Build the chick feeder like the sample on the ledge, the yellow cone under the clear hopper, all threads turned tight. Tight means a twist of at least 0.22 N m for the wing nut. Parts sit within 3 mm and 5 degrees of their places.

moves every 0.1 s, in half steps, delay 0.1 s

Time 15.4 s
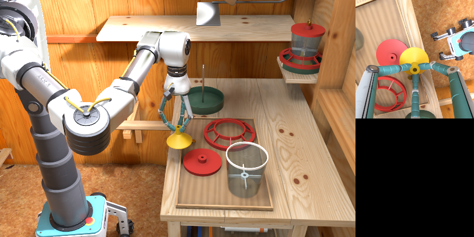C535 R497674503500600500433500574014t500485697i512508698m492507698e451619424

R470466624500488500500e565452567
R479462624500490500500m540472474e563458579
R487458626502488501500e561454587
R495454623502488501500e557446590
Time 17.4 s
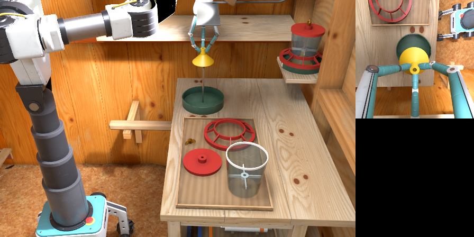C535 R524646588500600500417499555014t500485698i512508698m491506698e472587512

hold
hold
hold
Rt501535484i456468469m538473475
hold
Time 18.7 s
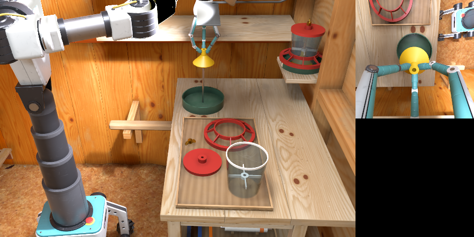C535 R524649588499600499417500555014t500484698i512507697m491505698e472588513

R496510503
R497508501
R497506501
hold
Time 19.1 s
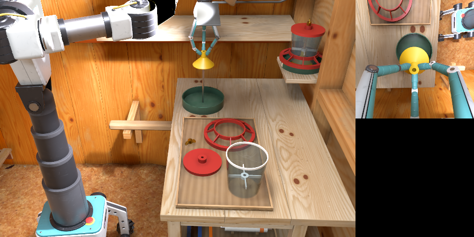C535 R524650588499600499417500555014t500484698i512507697m491505698e472589513

hold
Rt501536484i458467470m537475477
hold
R495500502
R496514500501500498500
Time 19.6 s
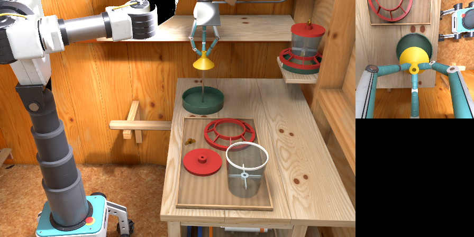C535 R524651588499600499417500555014t500484698i512506697m491505698e472589513

R496534500e502518492
R498562499503500499500e503532490
R497584501e502542496
R497598501
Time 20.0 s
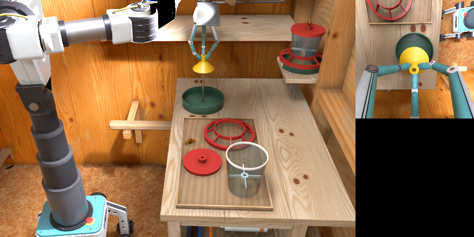C535 R524660588500600501417500555014t500484698i512506697m491505698e472594511

R495604502
R497604501
R496604503
R497600501
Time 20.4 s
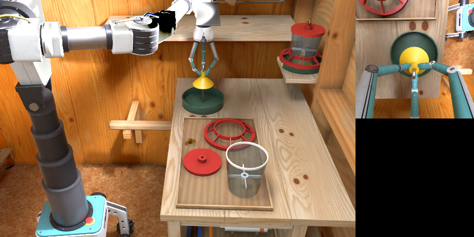C535 R524678588500600501417499555014t500484698i512506697m491505698e471605512

R496590500
R497570501t501537484i458467470m536475478
R496546503e491518513
R497522501
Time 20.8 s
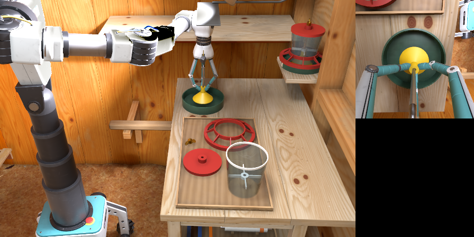C535 R524693588500600501417499555014t500484698i512506697m491505698e469612513

hold
hold
R497500501500498500500t501528489i466475480m527480485
R497500501500496500500t500510497i488490495m510493496
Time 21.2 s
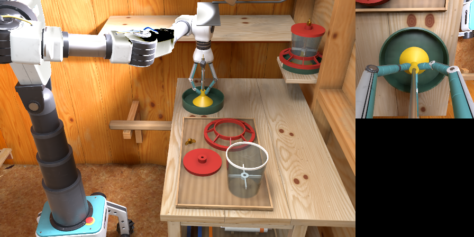C535 R524695588500600501417500555014t500484698i512506697m491505698e469612513

Rt500499500i501500500m500500501
R498496499498496499500t500499500i501500500m499501500
R505482496t500499500i501501500m499501500
R512466486t500498500i501500500m499501499
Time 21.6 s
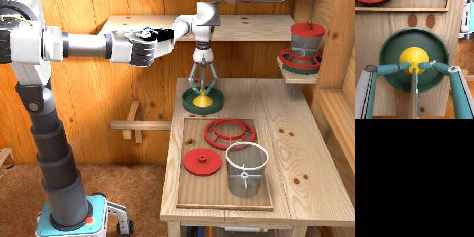C535 R524694588500600500415500553019t500481698i514508698m488507698e469611514

R530450459t500494500i505503500m494503500
R548448428t500487501i512506500m485508500
R555462400502498501500t500483501i516510501m481511501
R550482384t500482501i517510501m482511501
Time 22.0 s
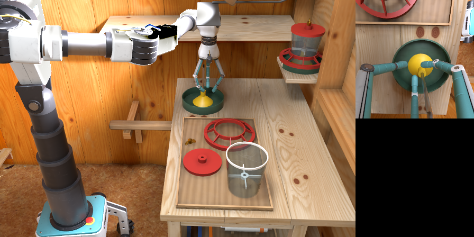C535 R532687577500600500415500553048t500468699i526515699m474515699e472607505

R543500376500494500500t500482501i516509501m485509501e517498405
R537510371498492499500t500482500i515509500m486508500e514498406
R534514371498490499500t500483500i515509500m485508500
R531514372500490500500t500483500i515509500m485509500
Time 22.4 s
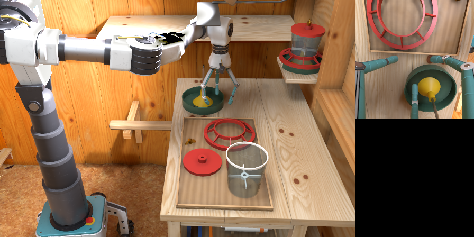C535 R540688553501600500413500549095t500444699i546527699m455526700e475607487

R529516373499490502500t500483500i515509500m484509500
R527516381499492502500t500483500i515509500m485509500
R521512405500494500500t500484500i515509500m485509500
R515508431498496499500t500487500i512507500m488507500
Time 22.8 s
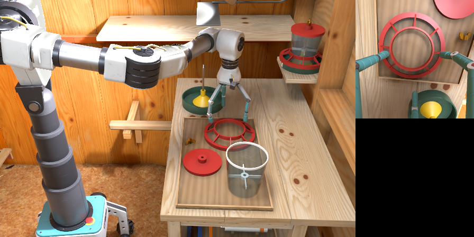C535 R545691531500600501410499544141t500421700i566538700m434538700e474609472

R507502463t500494500
hold
R498498499
R496498503500500500500i501500500
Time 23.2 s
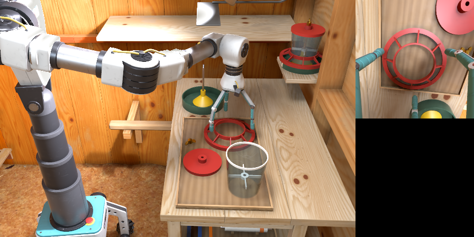C535 R546692526500600500410500543155t500415700i573542700m428542700e474609470

hold
R497500501t500502500i498499500m501499500
R499516502t500508500i493496500m506497500
R499534502t500511500i490494500m509495500e497512510
R499540502500498500500t500511500i490494500m509495500
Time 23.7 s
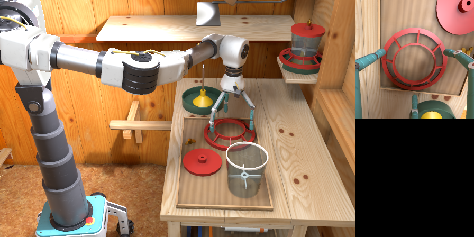C535 R546696526500600500410500543137t500425700i564537700m435538700e473611470

R497534501t500511500i490494500m509495500
R497520501t500511500i490494500m509495500
Rt500510500i492495500m509495500
Rt500504500i496498500m503498500
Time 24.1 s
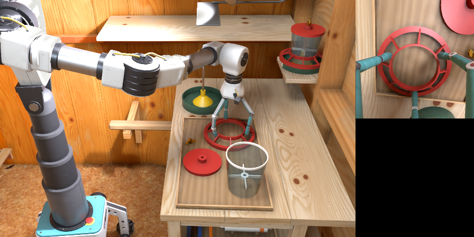C535 R546700526500600500409500542115t500436700i555532700m445532700e473612471

Rt500499500i501500500m499500500
Rt500507500i491495500m508495500
Rt500515500i481489500m518489500
Rt500521499i474485498m525485498
R496496503
R491482504i476485498
R481466511
R457452523
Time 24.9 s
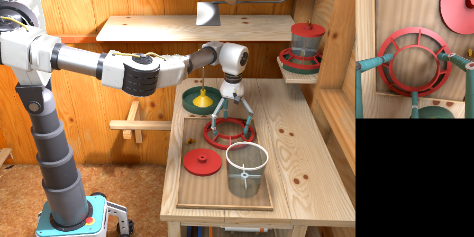C535 R545696527500600500409500542111t500439699i553531700m446532700e473612470

R430448536
R407450549500502500500
R396456555500504500500e498484470
R391462559499504502500e498488481
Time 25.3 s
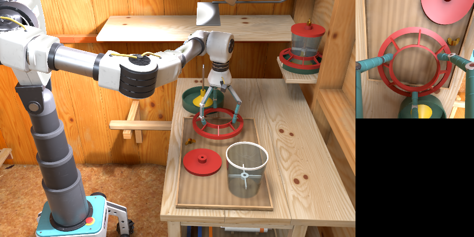C535 R531689535501600500410500543111t500439699i553531700m446532700e473609463

R391464559499504502500
R392464562499506502500
R397458562
R402448564501506503500
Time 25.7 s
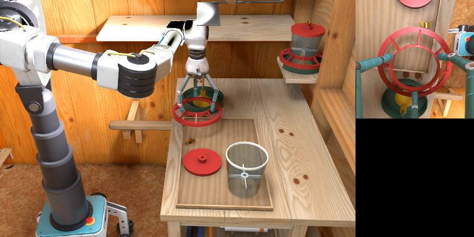C535 R509681547501600500411501547111t500439699i553531700m446532700e473608462

R408438565
R426424566500506500500
R444414566
R473402567500506500500e513446554
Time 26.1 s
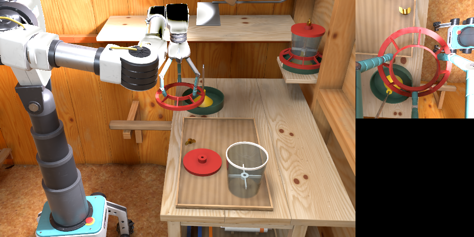C535 R498670557501600500413501549111t500439699i553531700m446532700e475603469

R499398567
R530404569499506502500
R551418571499506502500
R572442575
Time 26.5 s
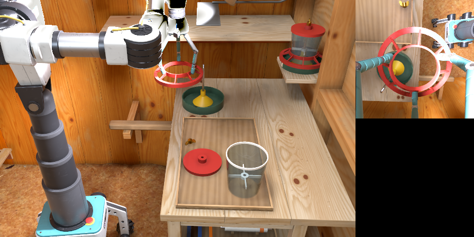C535 R502653570500600500415500552111t500439699i553531700m446532700e476593483

R584466577500504500500
R588492574501504498500
R584508568501504498500
R568516552
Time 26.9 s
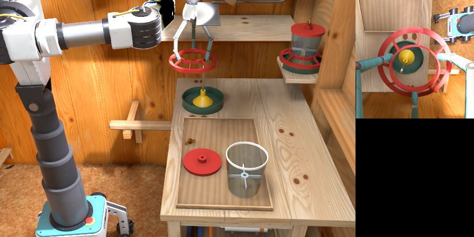C535 R517649583499600500416499554111t500439699i553531700m446532700e474589503

R546514537
R524508519
hold
R500500500
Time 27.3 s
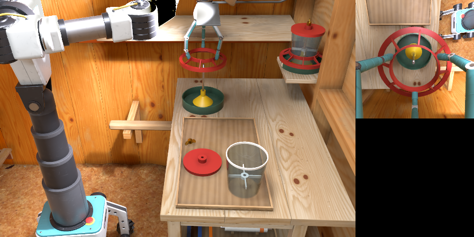C535 R524652588499600500416499555111t500439699i553531700m446532700e472589512

hold
R497498501501500498500
hold
hold
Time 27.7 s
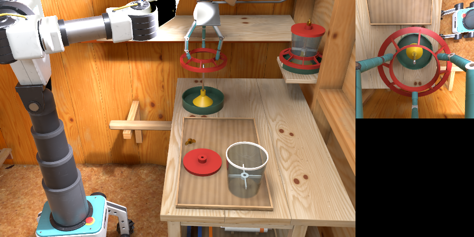C535 R524652588500600500416500555111t500439699i553531700m446532700e472589511

R498514499
R498532499i476484498m525486498
R496558498e502528501
R496576498e502536501
